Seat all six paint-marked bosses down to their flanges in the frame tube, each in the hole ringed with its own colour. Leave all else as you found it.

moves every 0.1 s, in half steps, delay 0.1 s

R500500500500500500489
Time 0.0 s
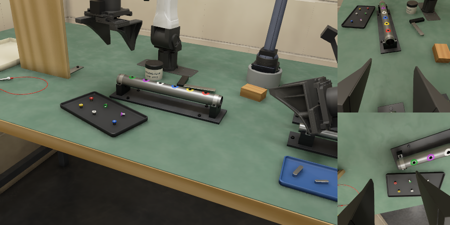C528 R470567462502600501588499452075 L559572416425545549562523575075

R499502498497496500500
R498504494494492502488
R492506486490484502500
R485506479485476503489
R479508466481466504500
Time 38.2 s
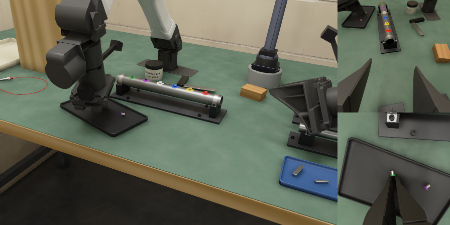C528 R463595433506596526599497488008 L559572416425545549562523575075

R499468498491504511500
R501466504492510520500
R505462507489514527500
R508460511487518534500
R510462515485520537500
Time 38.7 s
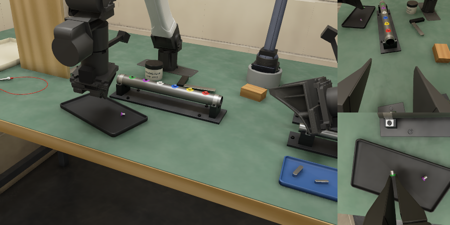C528 R463588433495598519598509482008 L559572416425545549562523575075

R514468520483522539500
R516472523481524540500
R517476525480524538500
R516480526479524536500
R514480524476524536500
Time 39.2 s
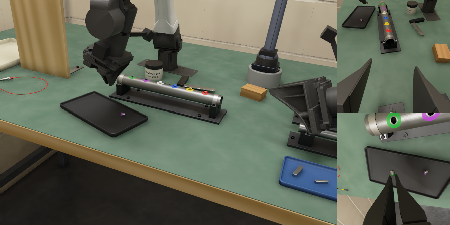C528 R466582437469595509588532464008 L559572416425545549562523575075

R514480524474524536500
R516482523470524533500
R514486524468522532500
R516488523467522530500
R516490523466522528500
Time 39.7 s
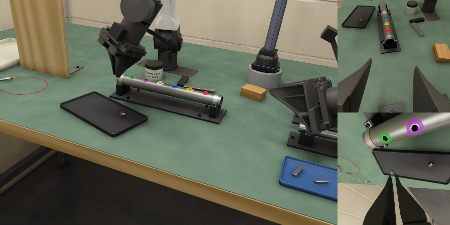C528 R469578441447585497570541442008 L559572416425545549562523575075

R517490520462520526500
R515492521461518525500
R515494521460518523500
R515498521459516521500
R513498522458516520500
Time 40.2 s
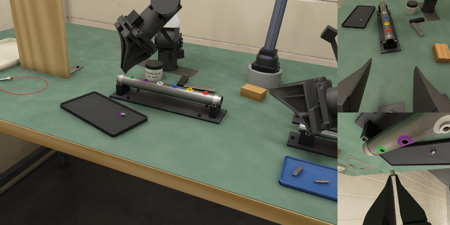C528 R473577445431571484553533422008 L559572416425545549562523575075

R513500525457514518500
R513500522455512516500
R512502521456512514500
R510506518462510512500
R507508517470508509500
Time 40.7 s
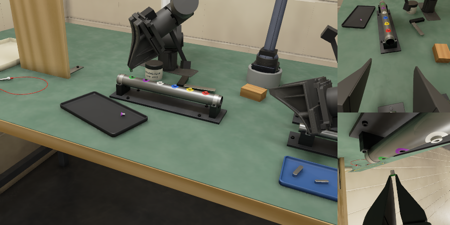C528 R476577449422554470543511410008 L559572416425545549562523575075

R508510514482504505500
R505510511
R502512506501500502500
R501514504506500501500
R501512502
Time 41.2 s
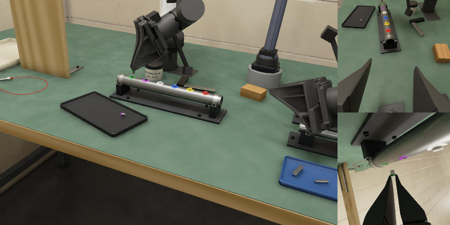C528 R477579452419549467540504409008 L559572416425545549562523575075

R501508502504500502500
R500504500
hold
hold
R500502503507496503500
R498502504513494505500
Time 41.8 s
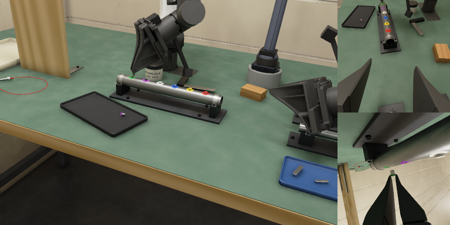C528 R477580452419549468540506409008 L559572416425545549562523575075

R500504503513494505500
R500506503509496503500
R500506500507498503500
R500506500506498501500
R500510503507500500500
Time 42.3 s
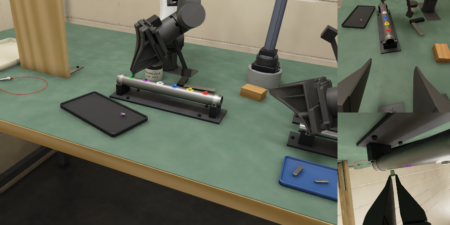C528 R477581452419550469543514411008 L559572416425545549562523575075

R500514507506500498500
R500514507
R497512507503500498500
R496512505503502500500
R496510505
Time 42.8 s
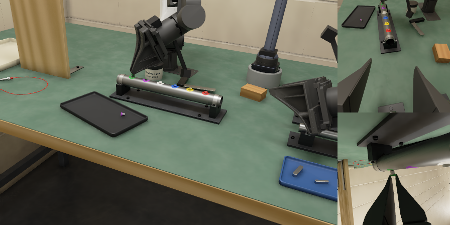C528 R476581453418549470542516411008 L559572416425545549562523575075

R502514506503500498500
R506518505504500492500
R507518507
R507516507505498494500
hold
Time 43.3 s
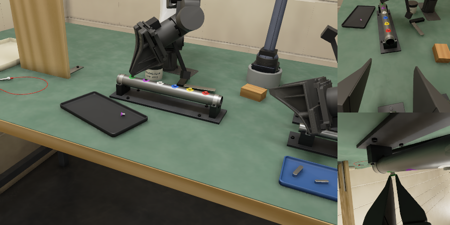C528 R476582452418550470542515410008 L559572416425545549562523575075

hold
R503504500502500499514
R500498497500500500500
R499496498
R500496497500500500500
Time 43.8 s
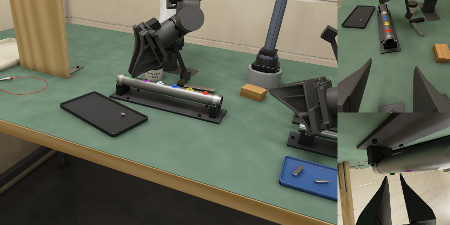C528 R476583452418550471541515410022 L559572416425545549562523575075

R500496497
hold
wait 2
R499486496492500499500
R498476494486500498500
R499476491491500494500
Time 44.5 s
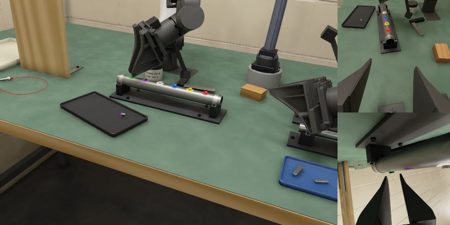C528 R476581452419549470541513410022 L559572416425545549562523575075

R499486491500502490500
R501494487509504482500
R501494480515504473500
R499494471519504465500
R500496466521504461500
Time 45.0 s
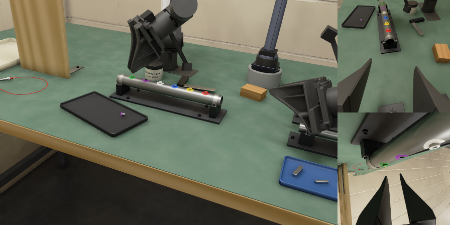C528 R476579450423558472540510409022 L559572416425545549562523575075

R499500464522504458500
R498504462521506456500
R497506461520506455500
R497506458517506454500
R499506457516506453500
